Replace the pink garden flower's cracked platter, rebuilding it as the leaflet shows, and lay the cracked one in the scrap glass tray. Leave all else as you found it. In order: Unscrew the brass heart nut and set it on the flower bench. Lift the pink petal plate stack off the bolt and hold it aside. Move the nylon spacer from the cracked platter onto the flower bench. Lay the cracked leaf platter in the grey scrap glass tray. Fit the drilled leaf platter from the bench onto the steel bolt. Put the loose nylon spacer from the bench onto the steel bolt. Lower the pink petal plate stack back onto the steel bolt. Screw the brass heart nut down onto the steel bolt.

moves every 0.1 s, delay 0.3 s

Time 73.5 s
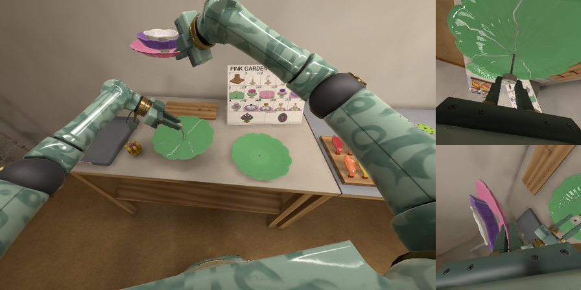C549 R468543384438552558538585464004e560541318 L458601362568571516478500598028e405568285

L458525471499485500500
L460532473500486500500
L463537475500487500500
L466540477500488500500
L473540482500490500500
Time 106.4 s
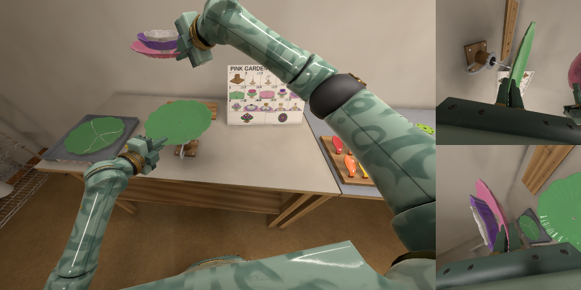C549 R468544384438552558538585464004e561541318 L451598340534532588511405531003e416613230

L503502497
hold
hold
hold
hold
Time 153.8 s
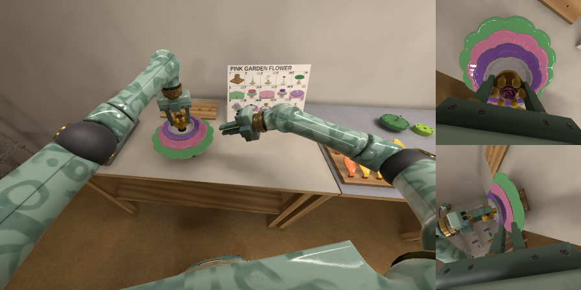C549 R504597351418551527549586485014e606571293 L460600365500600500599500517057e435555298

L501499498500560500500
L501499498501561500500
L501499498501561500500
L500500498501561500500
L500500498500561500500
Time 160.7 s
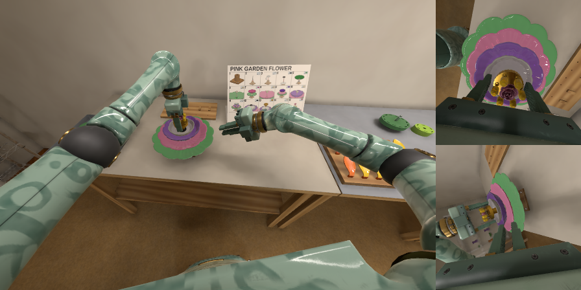C549 R504597351418551527549586485014e606571293 L460601364500600500493500600059e436557298

L500500500500506500500
L500500500500527500500
L500500499500549500500
L500500499501561500500
L500500499501562500500
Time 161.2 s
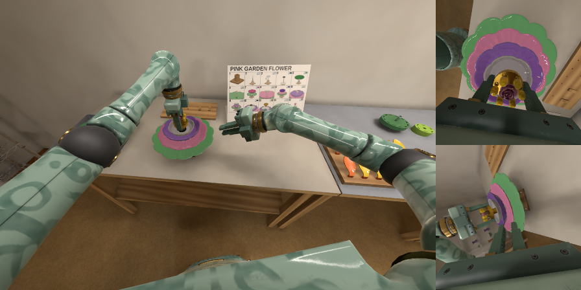C549 R504597351418551527549586485014e606571293 L460601365500600500500500600057e436557298

L500500500500562500500
L500500500500562500500
L500500500501563500500
L500500499501563500500
L500500499501563500500
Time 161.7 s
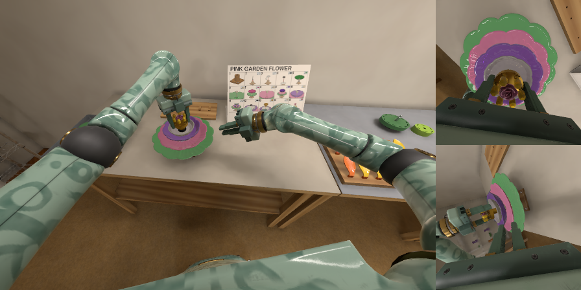C549 R504597351418551527549586485014e606571293 L460601365500600499593500538057e436557298

L501500499501562500500
L500500500501562500500
L500500500500563500500
L500500499500562500500
L500500499501562500500
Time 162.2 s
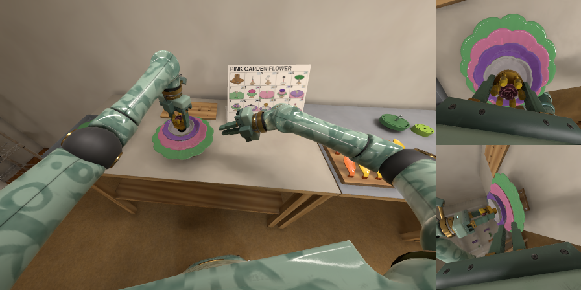C549 R504597351418551527549586485014e606571293 L460601364500600500574500433057e437557297

L500500499501563500500
L500500499500563500500
L500500500500563500500
L500500500501562500500
L500500499501562500500
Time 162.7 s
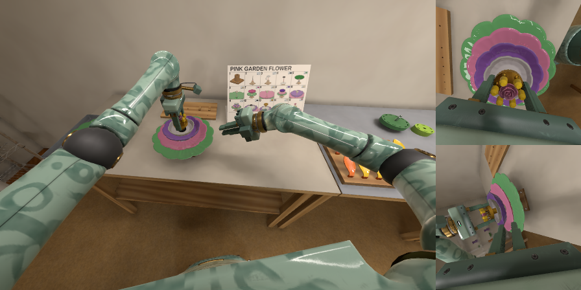C549 R504597351418551527549586485014e606571293 L460601364500600500483500402057e437558297

L500500499501562500500
L500500500501563500500
L500500500501563500500
L500500500501562500500
L500500500501557500500
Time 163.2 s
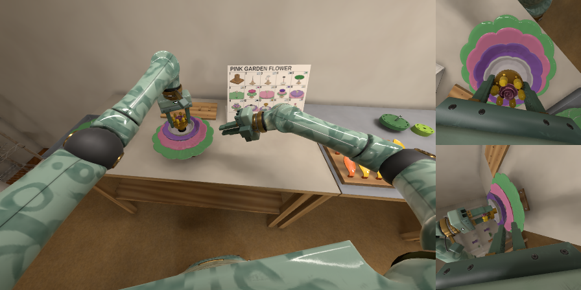C549 R504597351418551527549586485014e606571293 L460601364500600500404500472057e437558297

L500500500500535500500
L500500500500513500500
hold
hold
L500500499500500500513
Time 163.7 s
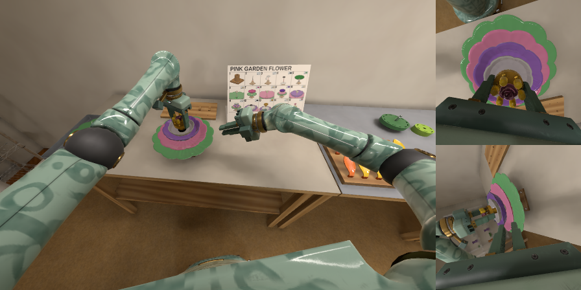C549 R504597351418551527549586485014e606571293 L460601365500600499417500556057e437558297

hold
hold
hold
L500499500500494499500
L500499500500473499500
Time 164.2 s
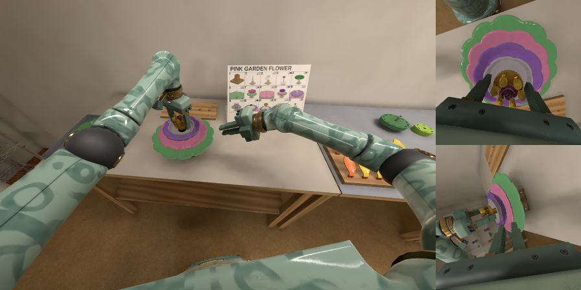C549 R504597351418551527549586485014e606571293 L460601364499600499417500556070e437558297

L500499500500451500500
L500500499500440500500e497500501
L500500499500437500500
L500499499499437500500
L500499499499437500500
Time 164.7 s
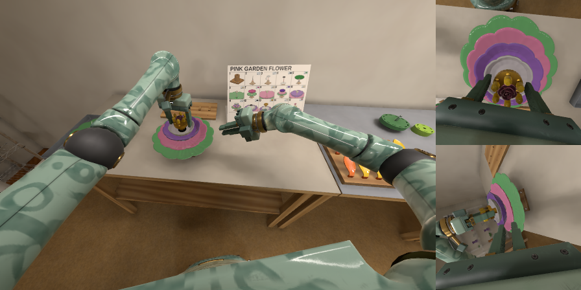C549 R504597351418551527549586485014e606571293 L460601365500600500401500513070e437558297

L501499500499438500500
L500500500500438500500
L500499499500438500500
L500500499499437499500
L500500499499437499500
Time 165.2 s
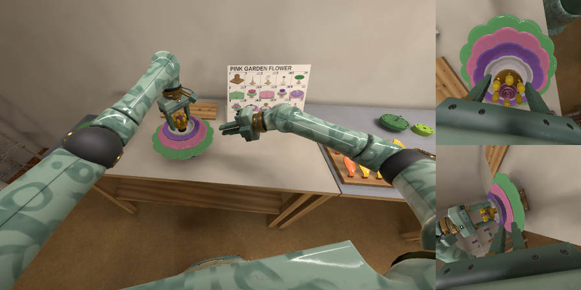C549 R504597351418551527549586485014e606571293 L460601365500600499445499416070e437557297

L500499499499437500500
L500499499499438500500
L500499500500438500500
L500500500500438500500
L500500499499438500500
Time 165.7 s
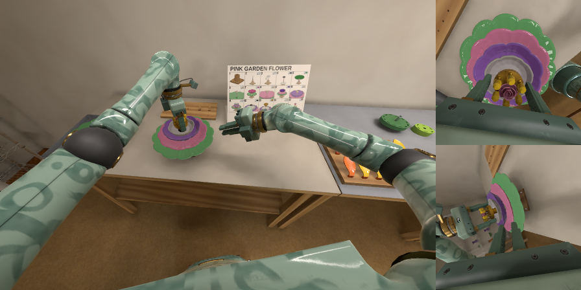C549 R504597351418551527549586485014e606571293 L460601364500600499552500415070e437558297

L500499499499438499500e497498501
L500499499500437500500
L499500499500437500500
L500500499499438499500
L500499500499438499500
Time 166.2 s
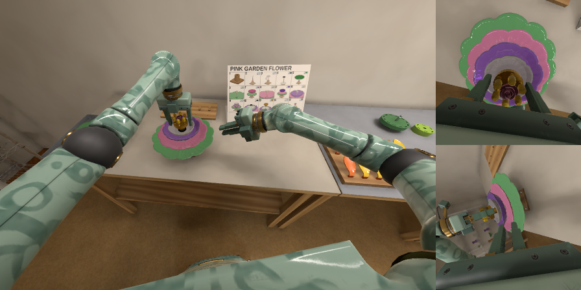C549 R504597351418551527549586485014e606571293 L460601364500600500600500509070e437557297

L500499500500438500500
L500499499500437500500
L500500499500443500500
L500500500500465500500
L500499500500487500500
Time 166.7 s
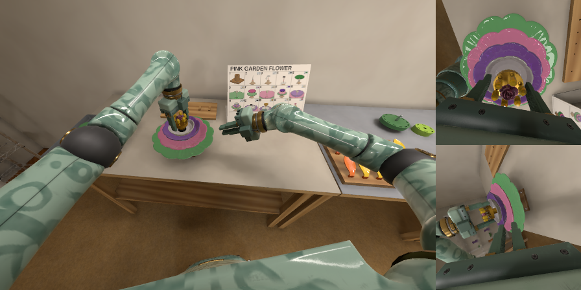C549 R504597351418551527549586485014e606571293 L460601364500600500535500594070e436557298

hold
L500499499
L500500499500500500478
hold
hold
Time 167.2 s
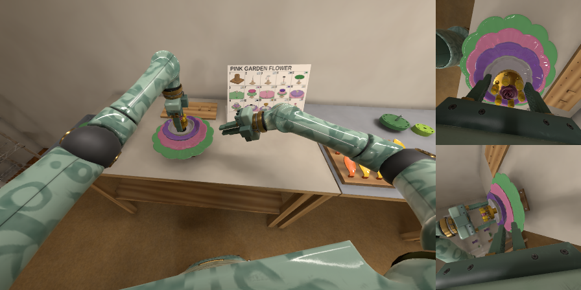C549 R504597351418551527549586485014e606571293 L460601364500600500493500600070e436557298

hold
L500500499500506500500
L500500500500528500500
L500500500500549500500
L500500499500560500500
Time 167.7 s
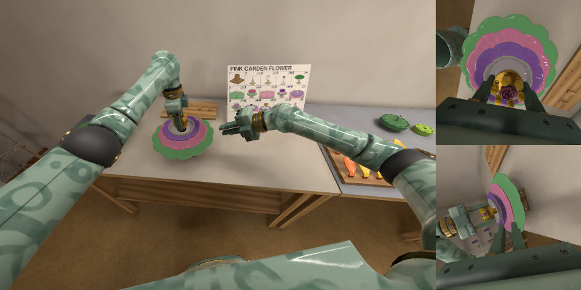C549 R504597351418551527549586485014e606571293 L460601364500600500494500600057e436557298

L500500499501562500500
L500500499501563500500
L500500500501563500500
L500500500500563500500
L500500500500562500500
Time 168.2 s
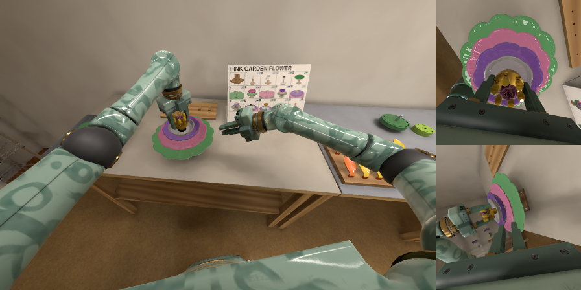C549 R504597351418551527549586485014e606571293 L460601364500600500575500566057e436557297

L500500499501562500500
L500500499501563500500
L500500500501563500500
L500500500500562500500
L500500500500562500500
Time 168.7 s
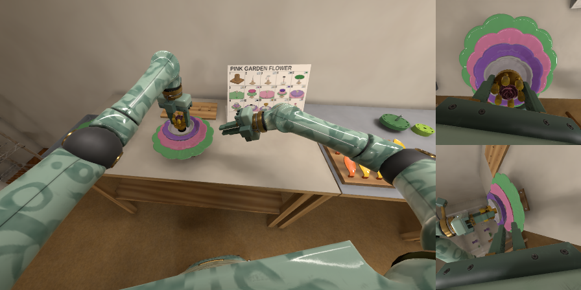C549 R504597351418551527549586485014e606571293 L460601364500600500592500461057e437557297

L500500499501562500500
L500500499501563500500
L500500499501563500500
L500500500500563500500
L500500500500563500500
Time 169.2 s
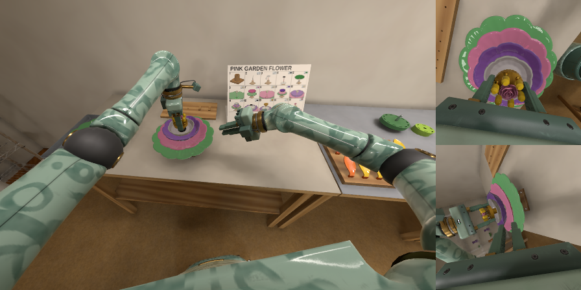C549 R504597351418551527549586485014e606571293 L460601364500600500506500400057e437558297

L500500500501562500500
L500500499501562500500
L500500499501563500500
L500500500501563500500
L500500500500562500500
